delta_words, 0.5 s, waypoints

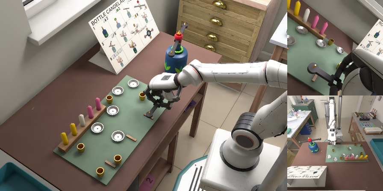R 77 1102 922, -2 100 0, -84 -2 55, 13, tips 24 43 154, 25 89 156, 9 63 90, -14 59 81, -31 59 73. Camera 1934, 1 75 66, 100 -1 0

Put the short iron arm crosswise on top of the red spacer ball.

R left 10 up 110 away 30 cw 19 close 13t502515495i502485493m500501499r500502498l501500500
